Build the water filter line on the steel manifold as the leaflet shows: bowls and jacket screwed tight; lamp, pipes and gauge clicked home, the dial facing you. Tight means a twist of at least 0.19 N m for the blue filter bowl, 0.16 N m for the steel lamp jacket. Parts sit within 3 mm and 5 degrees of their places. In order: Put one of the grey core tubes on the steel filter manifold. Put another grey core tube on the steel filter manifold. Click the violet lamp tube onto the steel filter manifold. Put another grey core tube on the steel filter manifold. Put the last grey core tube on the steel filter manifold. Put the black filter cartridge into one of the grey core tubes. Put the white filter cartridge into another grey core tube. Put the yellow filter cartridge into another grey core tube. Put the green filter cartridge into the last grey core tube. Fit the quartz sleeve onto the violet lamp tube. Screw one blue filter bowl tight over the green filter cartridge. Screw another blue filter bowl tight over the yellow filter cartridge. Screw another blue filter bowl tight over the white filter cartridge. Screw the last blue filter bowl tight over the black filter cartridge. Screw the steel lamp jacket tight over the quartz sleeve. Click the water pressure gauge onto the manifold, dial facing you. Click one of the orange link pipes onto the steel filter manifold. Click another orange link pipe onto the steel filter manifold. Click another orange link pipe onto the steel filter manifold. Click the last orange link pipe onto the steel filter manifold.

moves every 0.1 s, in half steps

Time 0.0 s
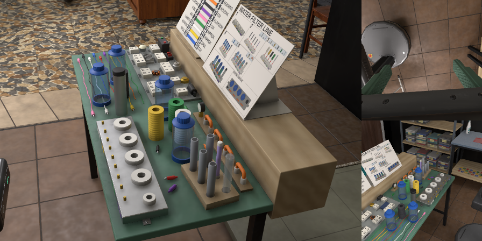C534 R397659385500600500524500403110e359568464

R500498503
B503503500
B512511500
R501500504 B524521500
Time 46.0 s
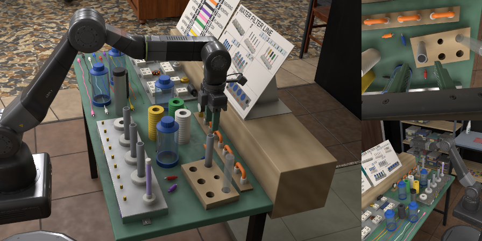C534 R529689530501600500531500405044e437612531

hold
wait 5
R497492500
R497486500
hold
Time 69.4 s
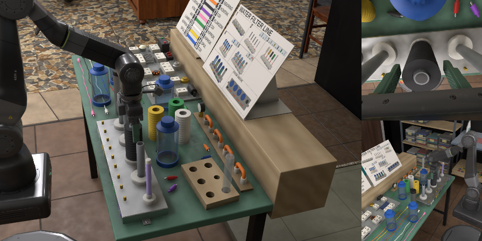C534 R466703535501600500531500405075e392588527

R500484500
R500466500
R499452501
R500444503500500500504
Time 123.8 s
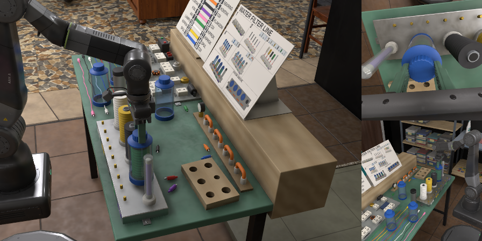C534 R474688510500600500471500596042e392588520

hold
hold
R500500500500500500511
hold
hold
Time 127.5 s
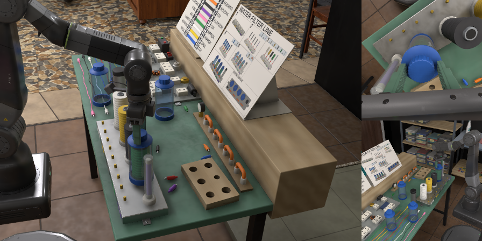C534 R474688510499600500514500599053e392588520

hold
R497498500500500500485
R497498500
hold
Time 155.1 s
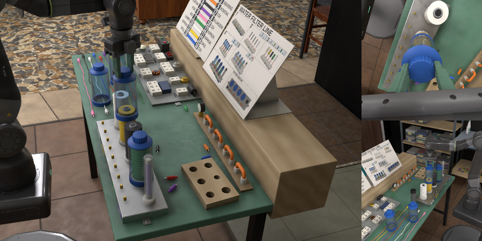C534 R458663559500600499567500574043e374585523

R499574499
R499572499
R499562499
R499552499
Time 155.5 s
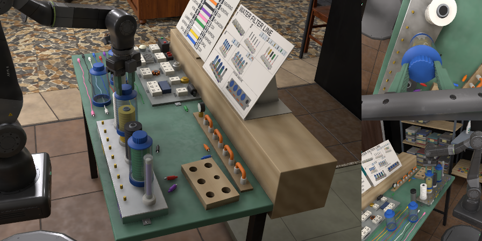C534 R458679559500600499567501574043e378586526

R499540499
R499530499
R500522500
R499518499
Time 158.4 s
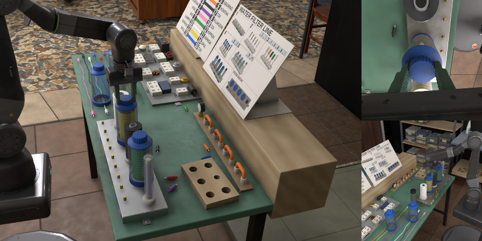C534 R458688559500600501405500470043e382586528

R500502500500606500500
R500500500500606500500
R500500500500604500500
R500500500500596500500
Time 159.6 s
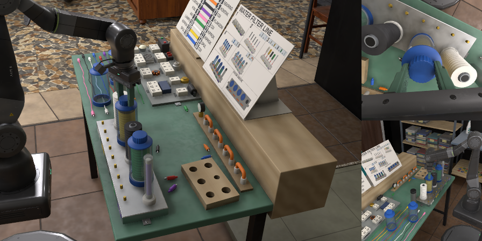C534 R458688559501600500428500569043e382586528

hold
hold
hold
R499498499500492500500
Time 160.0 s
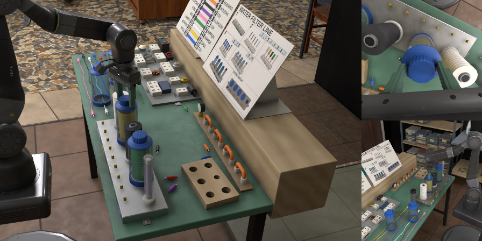C534 R458688560500600500428500569054e382586528

R499498499500454500500
R499498499500414500500
R499500499500394500500
R500500500500390500500
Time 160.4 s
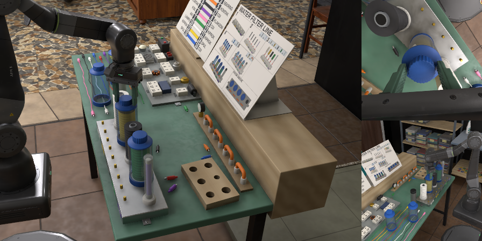C534 R458688559500600500402500521054e382586528

R500498500500390500500
R499498499500392500500
R499500499500392500500
R497500500500390500500
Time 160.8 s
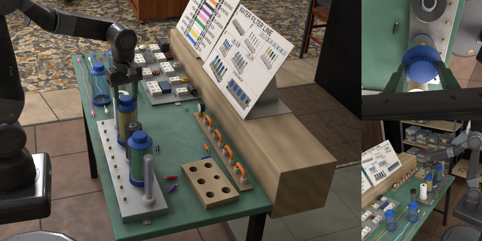C534 R458688559500600500419500442054e382586528

R499498501500390500500
R500498500500390500500
R499500499500390500500
R499500499500392500500
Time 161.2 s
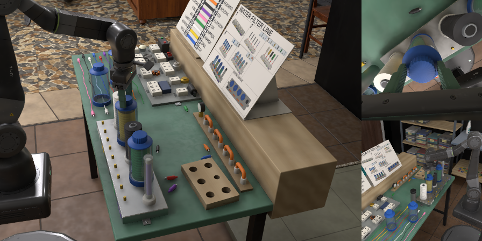C534 R458688560500600501490501401054e382586528

R499498499500392500500
R499498499500390500500
R499500499500390500500
R500500500500390500500
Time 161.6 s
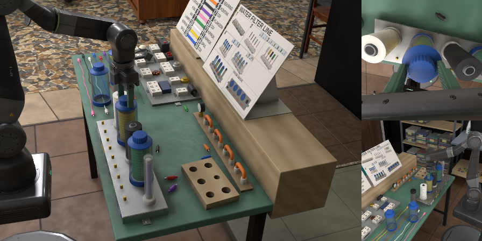C534 R457688560499600501567501425054e382586528

R500498500500390500500
R499498499500392500500
R499500499500392500500
R499500499500390500500
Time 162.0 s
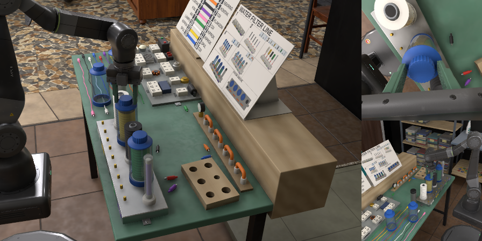C534 R458688559499600500600501499054e382586529

R500498500500390500500
R500498500501392499500
R499500499501392499500
R499500499500390500500
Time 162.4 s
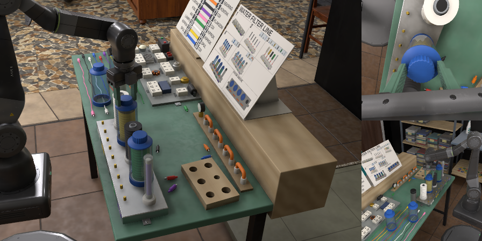C534 R458688559499600500568500574054e382586529

R499498499500390500500
R500498500500390500500
R499500499501390499500
R499500499501398499500
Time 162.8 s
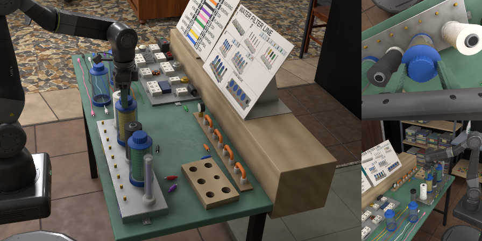C534 R458688560500600500490500600054e382586528

R499498499500438500500
R500498500500480500500
hold
R499500499500500500485
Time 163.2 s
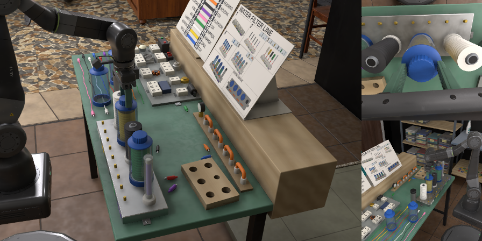C534 R458688560500600500463500593054e382586528

hold
hold
hold
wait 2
R499500499500508500495
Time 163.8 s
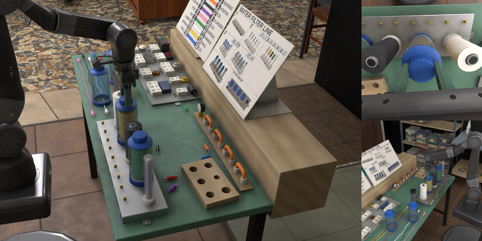C534 R458688559500600500463500593043e382586528

R499500499500546500500
R499500499500588500500
R499500499500606500500
R499500499500610500500
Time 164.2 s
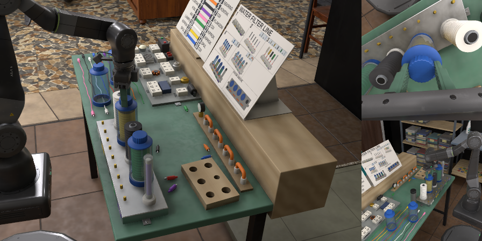C534 R458688559500600500517500598042e382586528

R499500499500610500500
R499500499500610500500
R499500501500610500500
R499500501500608500500
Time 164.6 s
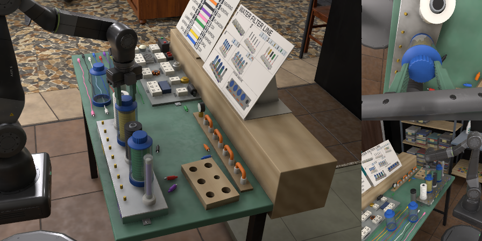C534 R458688559500600500585500552042e382586528

R500500500500608500500
R500500500500610500500
R500500500500610500500
R500500500500610500500
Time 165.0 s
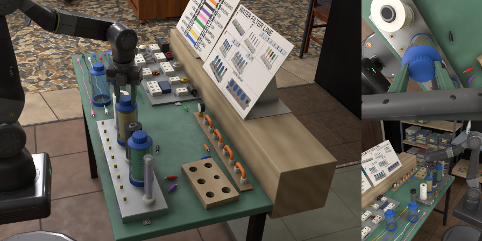C534 R458688559500600500596500472042e382586529

R500500500500610500500
R500500500500608500500
R500500500500608500500
R500500500500610500500
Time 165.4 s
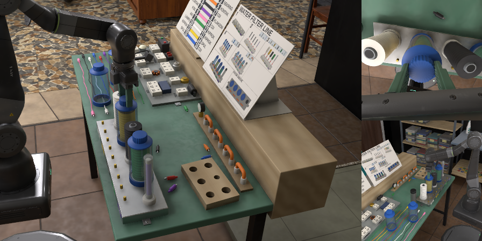C534 R458688559500600500544500410042e382586528

R500500500500610500500
R500500500500610500500
R500500500500610500500
R500500500500610500500
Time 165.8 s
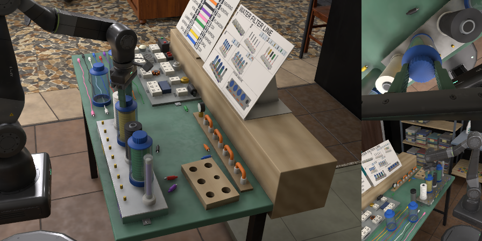C534 R458688559500600500462500407042e382586528

R500500500500608500500
R500500500500608500500
R500500500500610500500
R500500500500610500500
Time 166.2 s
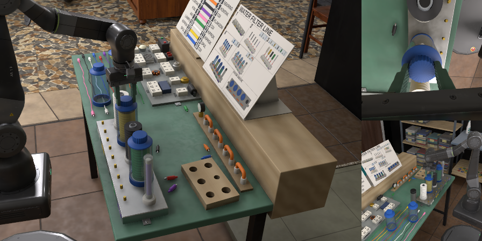C534 R458688560500600500406500466042e382586528

R500500500500610500500
R499500499500610500500
R499500499500610500500
R499500499500602500500
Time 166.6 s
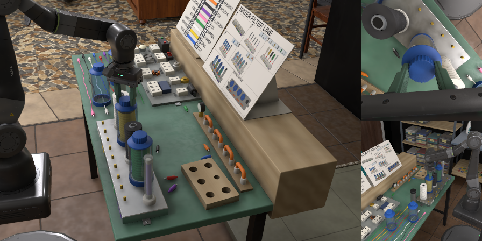C534 R458689560500600500412500547042e382586529

R499500499500562500500
R499500499500520500500
R499498499500504500500
hold
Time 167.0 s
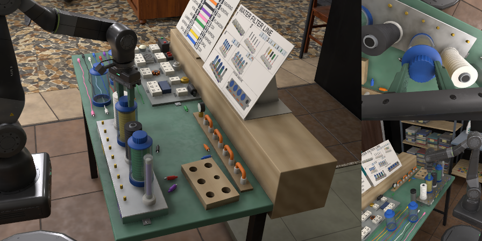C534 R458689559500600500428500570042e382586529

hold
R499498499500500500511
hold
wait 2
R500500500500492500500
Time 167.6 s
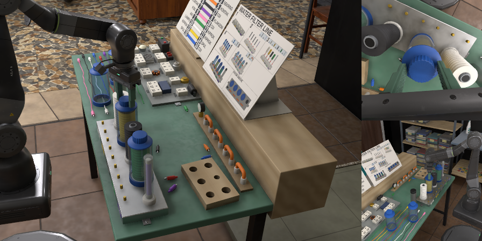C534 R458688559500600500428500570053e382586528

R500500500500452500500
R500500500500412500500
R499500499500394500500
R499500499500392500500
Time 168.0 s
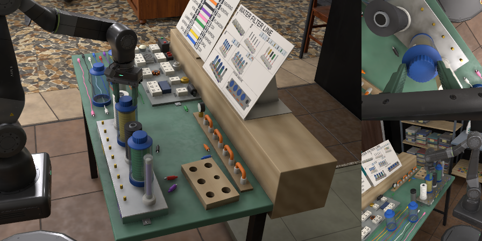C534 R458689559500600500402500521053e382586529

R499498499500390500500
R497498500500390500500
R499500501500392500500
R500500500500390500500
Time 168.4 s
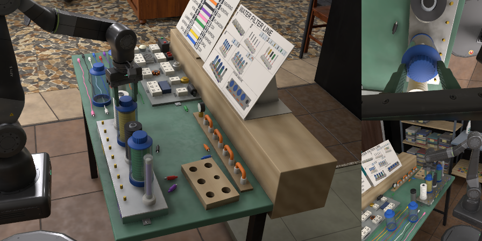C534 R457689560500600500419500442053e382586528

R500498500500390500500
R499498499500392500500
R499500499500390500500
R499500499500390500500
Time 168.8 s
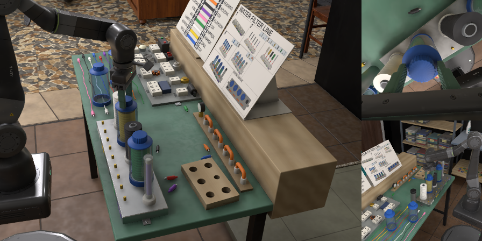C534 R458689560500600500489500401053e382586528

R499500499500390500500
R499498499500390500500
R500498500500392500500
R500500500500392500500
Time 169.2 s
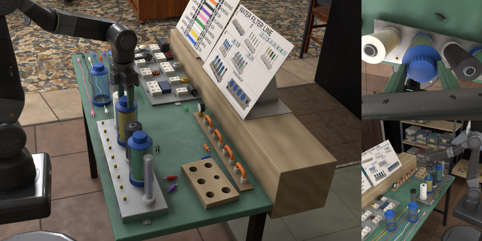C534 R458688560500600501566501425053e382586528

R499500499500390500500
R499500499499390499500
R499498499499390499500
R499498499500390500500
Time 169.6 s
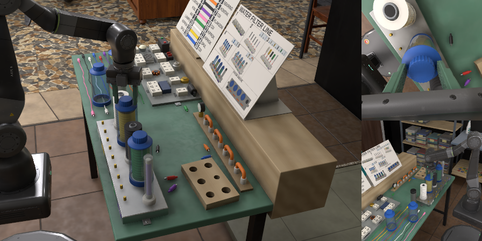C534 R457689559500600500600500500053e382586529

R500500500500392500500
R500500500500392500500
R499500499500390500500
R499500499500390500500
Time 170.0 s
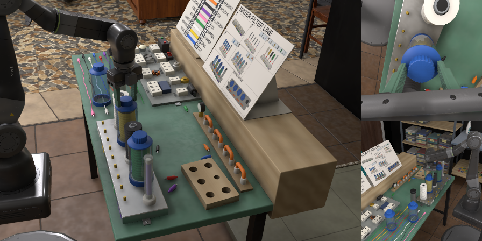C534 R458689560500600500568500574053e382586529

R499500499500390500500
R499498499500390500500
R499498499500392500500
R500500500500398500500
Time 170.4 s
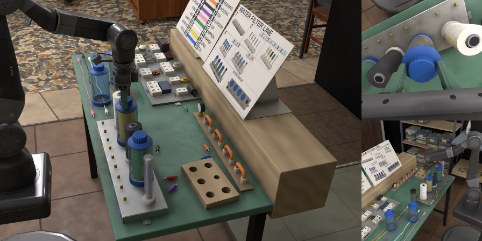C534 R458688559500600500491500600053e382586529

R500500500500436500500
hold
R499498499501498499500
R499498499501500499485
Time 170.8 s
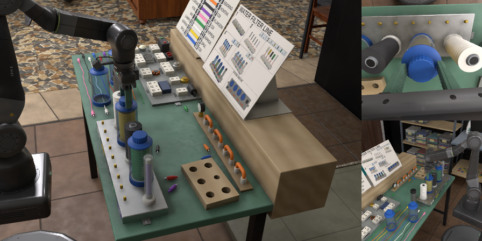C534 R458689560500600500463500593053e382586529

hold
hold
hold
hold
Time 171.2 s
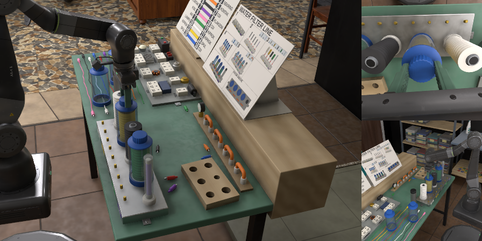C534 R458688559500600500463500593043e382586528

hold
R499500499500508500500
R499500499500548500495
R499500499500588500500
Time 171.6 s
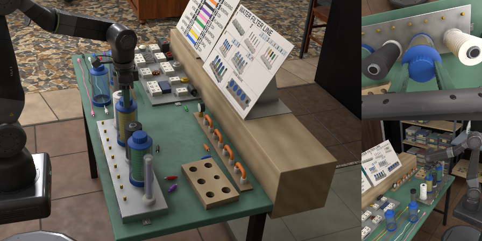C534 R458688559500600500487500599043e382586528

R499500499500606500500
R499500499500608500500
R500500500500608500500
R500500500500610500500
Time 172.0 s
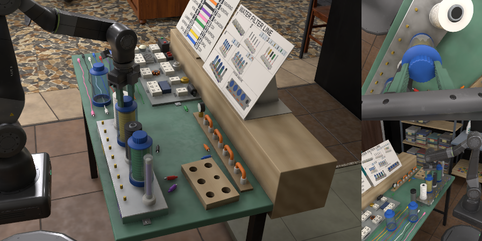C534 R458689559500600500564500577043e382586529

R499500499500610500500
R499500499500610500500
R500500500500610500500
R500500500500608500500
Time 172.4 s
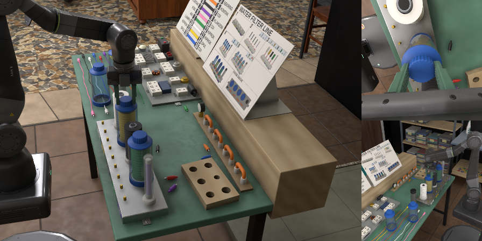C534 R458689559500600500600500503043e382586529

R500500500500608500500
R500500500500610500500
R500500500500610500500
R500500500501610499500
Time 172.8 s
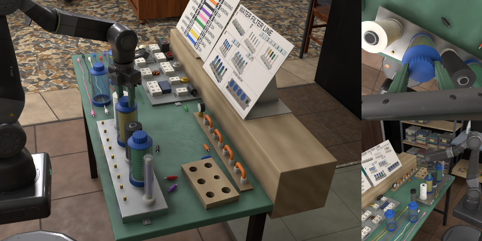C534 R458689559500600500569500428043e382586529

R500500500501610499500
R500500500500608500500
R500500500500608500500
R500500500500610500500
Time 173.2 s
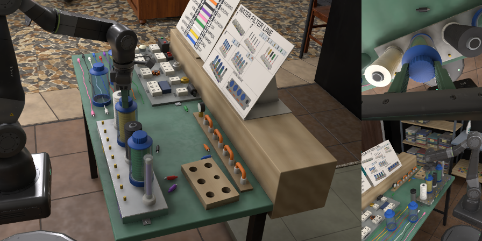C534 R458689559500600500493500400043e382586529

R500500500500610500500
R500500500500610500500
R500500500500610500500
R500500500500608500500
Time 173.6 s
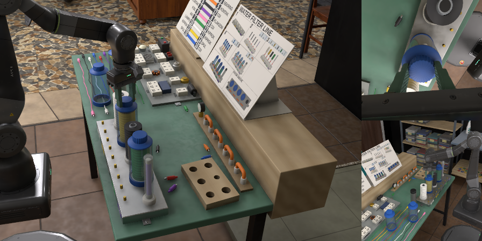C534 R458689559500600500421500438043e382586529

R500500500500608500500
R500500500500610500500
R500500500500610500500
R500500500500610500500
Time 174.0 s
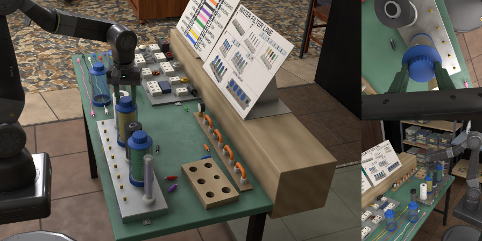C534 R458689559500600500401500517043e382586529

R500500500500610500500
R500500500500602500500
R499500499500562500500
R499500499500520500500
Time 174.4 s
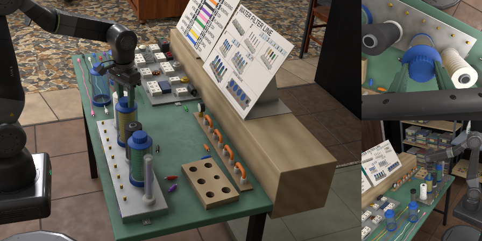C534 R458689559500600500427500569043e382586529

R500500500500504500500
hold
hold
R500500500500500500511
hold
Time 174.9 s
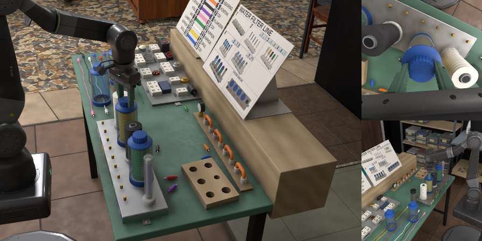C534 R458689559500600500428500570043e382586529

hold
hold
R499500499500492500500
R499500499500456500500
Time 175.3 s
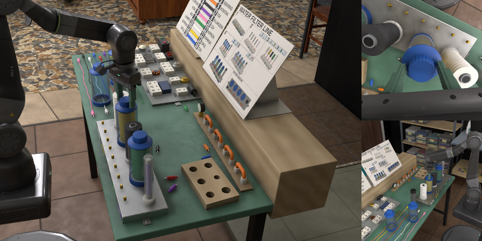C534 R458689560500600500426500568054e382586529

R499498499500418500500
R499498499500402500500
R499500499500400500500
R499500499500398500500
